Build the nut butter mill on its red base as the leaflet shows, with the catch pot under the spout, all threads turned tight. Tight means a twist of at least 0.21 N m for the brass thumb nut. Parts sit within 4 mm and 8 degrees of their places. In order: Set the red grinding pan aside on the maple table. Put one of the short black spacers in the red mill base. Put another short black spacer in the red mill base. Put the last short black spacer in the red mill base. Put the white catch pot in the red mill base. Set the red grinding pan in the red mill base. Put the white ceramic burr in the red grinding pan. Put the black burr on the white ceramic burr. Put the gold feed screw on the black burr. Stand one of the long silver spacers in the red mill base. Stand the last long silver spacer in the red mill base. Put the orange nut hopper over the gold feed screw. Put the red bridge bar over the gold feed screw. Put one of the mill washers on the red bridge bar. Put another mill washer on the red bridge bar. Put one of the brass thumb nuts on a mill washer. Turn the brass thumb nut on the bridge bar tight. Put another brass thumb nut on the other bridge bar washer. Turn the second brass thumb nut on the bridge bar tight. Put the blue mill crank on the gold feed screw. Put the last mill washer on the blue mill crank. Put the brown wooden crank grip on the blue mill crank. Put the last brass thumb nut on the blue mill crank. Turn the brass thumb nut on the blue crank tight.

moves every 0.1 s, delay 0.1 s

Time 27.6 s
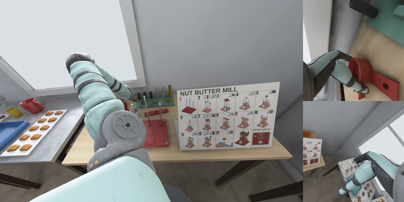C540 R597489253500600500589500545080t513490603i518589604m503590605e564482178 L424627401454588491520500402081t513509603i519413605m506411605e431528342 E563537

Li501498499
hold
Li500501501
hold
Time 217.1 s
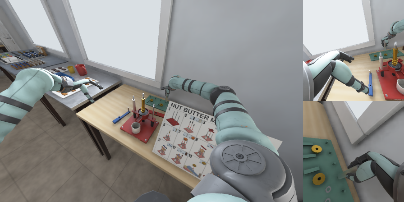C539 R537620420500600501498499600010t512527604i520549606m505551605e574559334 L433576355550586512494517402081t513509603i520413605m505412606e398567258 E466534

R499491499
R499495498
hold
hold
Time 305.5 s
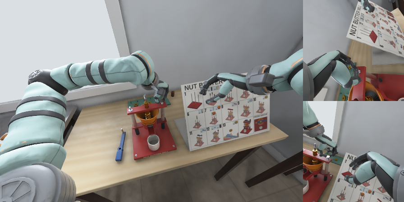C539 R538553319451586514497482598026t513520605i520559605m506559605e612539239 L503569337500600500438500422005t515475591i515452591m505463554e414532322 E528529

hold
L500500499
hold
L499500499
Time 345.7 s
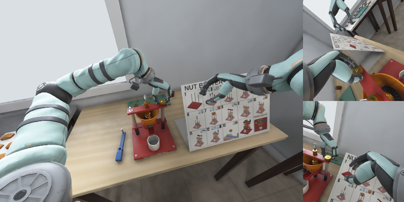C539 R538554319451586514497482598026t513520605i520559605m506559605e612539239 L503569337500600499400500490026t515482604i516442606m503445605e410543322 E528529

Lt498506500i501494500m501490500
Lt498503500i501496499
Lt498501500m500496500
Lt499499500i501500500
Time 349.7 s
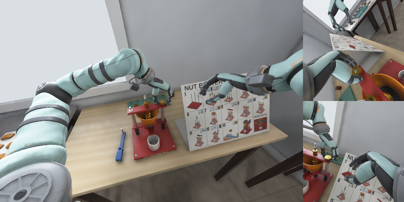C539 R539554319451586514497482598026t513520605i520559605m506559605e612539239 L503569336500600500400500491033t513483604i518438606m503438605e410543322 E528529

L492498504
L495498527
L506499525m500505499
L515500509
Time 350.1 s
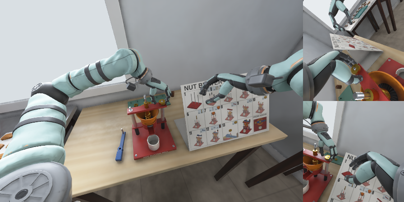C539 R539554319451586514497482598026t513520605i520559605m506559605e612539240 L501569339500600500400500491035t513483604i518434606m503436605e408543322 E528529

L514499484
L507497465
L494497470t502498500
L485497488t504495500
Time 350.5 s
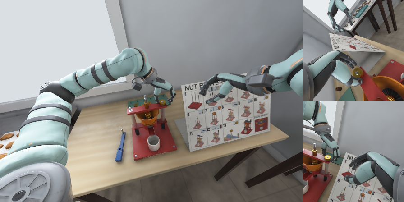C539 R538554319451586514497483598026t513520605i520559605m506559605e612539238 L506569334500600499400500491037t510487605i518438606m504438605e412542322 E528529

L486498515t501499500
L493499534m500499500
L505500528
L515500509m499502500
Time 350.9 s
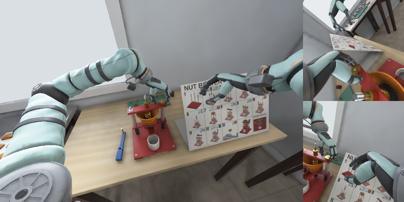C539 R539554319451586514497482598026t513520605i520559605m506559605e612539240 L501569340500600499400500491034t513484605i518436606m504437605e410543323 E528529

L514499483m500501500
L507498466
L498497480
L492498504t504495500
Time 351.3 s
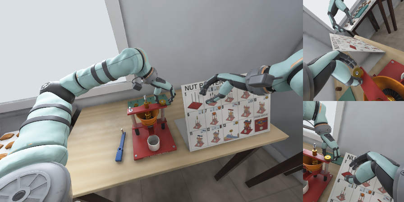C539 R538554319451586514497482598026t513520605i520559605m506559605e612539239 L506569334500600500400500491037t510488605i518438606m504438605e412542322 E528529

L494500511t501498500
Lt500499500
L499499500
hold
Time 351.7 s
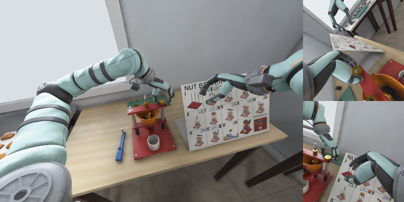C539 R539554319451586514497482598026t513520605i520559605m506559605e612539239 L504569337500600500400500491033t513484605i518438606m504438605e411543322 E528529

hold
hold
L500490500500499500500
L499483502500497500500
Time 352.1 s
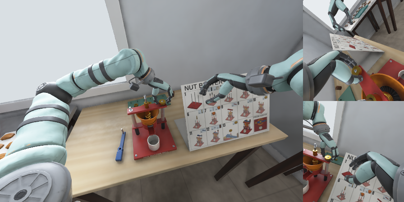C539 R539554319451586514497482598026t513520605i520559605m506559605e612539239 L503569336500600500400500491033t513484605i518438606m504438605e410543322 E528529

L496484507500492500500
L493489511500487500500
L491493513500483500500
L490493515501482500500
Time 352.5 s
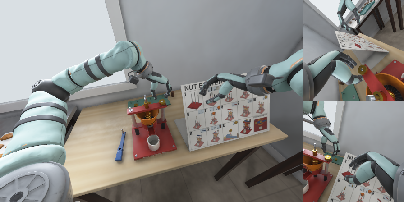C539 R539554319451586514497482598026t513520605i520559605m506559605e612539239 L502564340500600499402500479033t513484605i518438606m504438605e410539321 E528529

L490493515501482500500
L490494515500482501500
L490494515500482500500
L490494515501481500500
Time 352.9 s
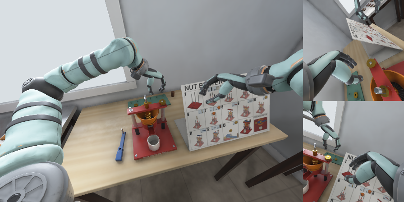C539 R539554319451586514497482598026t513520605i520559605m506559605e612539239 L497562347500600499412500453033t513484605i518438606m504438605e407536320 E528529

L490493515501481500500
L491493515500482500500
L490494515500482501500
L490493515501482501500
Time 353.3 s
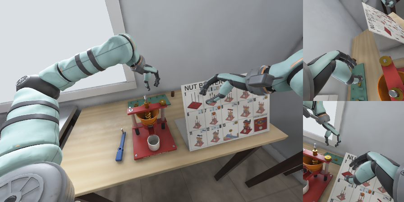C539 R539554319451586514497482598026t513520605i520559605m506559605e612539239 L493560354501600499428500430033t513484605i518438606m504438605e407534319 E528529

L491494515501482500500
L491494514500482500500
L491494513500483500500
L492494512501484500500
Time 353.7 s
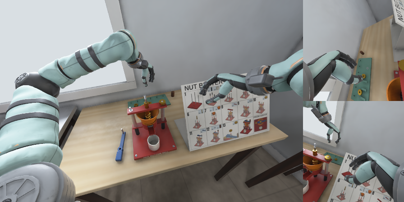C539 R539554319451586514497482598026t513520605i520559605m506559605e612539239 L489558361500600499450499413033t513484605i518438606m504438605e408532319 E528529

L493497509501488501500
L496498506501492501500
L498499502
L499499499500499500500
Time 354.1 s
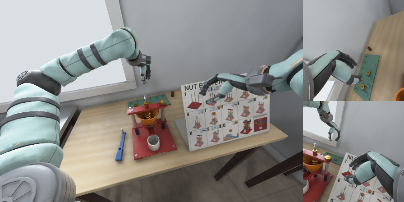C539 R539554319451586514497482598026t513520605i520559605m506559605e612539239 L486557366500600500467500406033t513484605i518438606m504438605e410531319 E528529

hold
hold
L501498499
R502498497 L504498499500501500500 B500500502
R505498496500501500500 L507498498 B500500505
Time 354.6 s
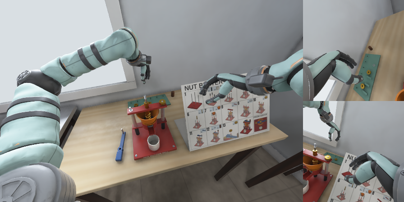C539 R539554319451586514497482598026t513520605i520559605m506559605e612539239 L486557366500600500468500405033t513484605i518438606m504438605e410531319 E528529

R507499495500502500500 L510498498500502500500 B500500509
R509499494500503500500 L514498498500503500500 B500500512
R512499493500503500500 L517498498500503500500 B500500515
R513499492500503500500 L519499498501503500500 B500500517
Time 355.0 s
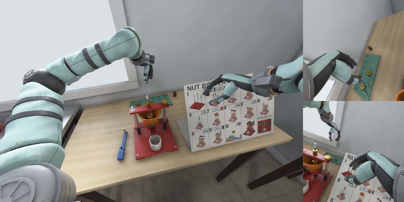C539 R541554318452586515499482598026t513520605i520559605m506559605e614539236 L490557366500600499465499406033t513484605i518438606m504438605e413531321 E528529

R515498490500504500500 L521499498501504500500 B500500519
R515498489500504500500 L523498498500505500500 B500500521
R515498489500504500500 L524498497500505499500 B500500522
R516498489500505500500 L523498496500504499500 B500500522
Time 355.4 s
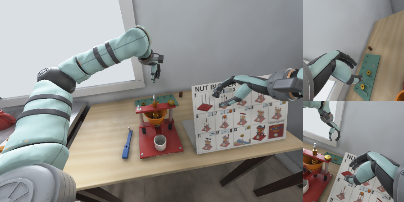C539 R549554314453586518506482598026t513520605i520559605m506559605e617538229 L500557366500600499459499409033t513484605i518438606m504438605e421532325 E528529

R515499489500505500500 L522498495500504500500 B500500521
R514499490500504500500 L521499496500504500500 B500500520
R512499491500503500500 L520499496501504500500 B500500518
R510499491500503500500 L517499496501503500500 B500500515
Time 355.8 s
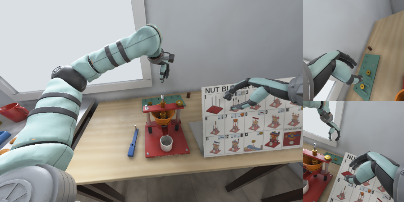C539 R555554310454586522512482598026t513520605i520559605m506559605e619538222 L510557365500600499453499412033t513484605i518438606m504438605e429533327 E528529

R508498492 L513498496500502500500 B500500513
R506498494500502500500 L509498497500502499500 B500500510
R503499496 L506499498 B500500506
R501499498
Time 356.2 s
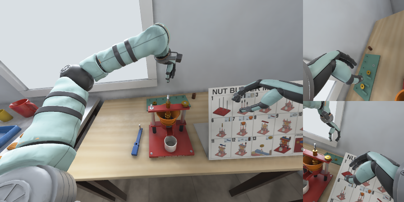C539 R558554307454586523515482597026t513520605i520559605m506559605e620537217 L515557364500600500450500413033t513484605i518438606m504438605e433533328 E528529

hold
hold
hold
L500506502500499500500t500502500i500498500m500498500
L500515507500498500500t500506500i500493500m500493500
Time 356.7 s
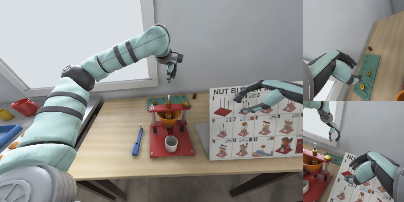C539 R559554307455586523516482597026t513520605i520559605m506559605e620537217 L516557364500600500450500413033t513484605i518438606m504438605e434533328 E528529

L500524512500497500500t500506500m500494500
L501531515500497500500
L502537517501496500500
L501541519501495500500
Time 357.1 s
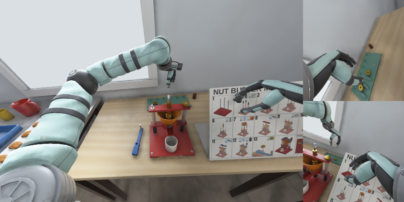C539 R559554307455586523516482597026t513520605i520559605m506559605e620537217 L517567369500600499453499411044t513489605i518432606m504432605e435538329 E528529

L501542519500495500500
L501542519501496500500
L502542519501496500500
L502541519501495499500
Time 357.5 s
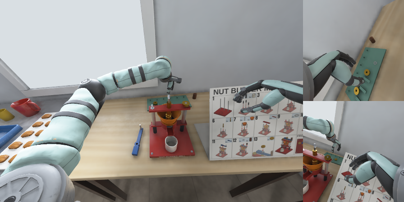C539 R559554307455586523516482597026t513520605i520559605m506559605e620537217 L518589379500600500460500408045t513489605i518431606m504432605e439551331 E528529

L501537516501496499500
L501532512501497500500
L500524507
L500515502500499500500
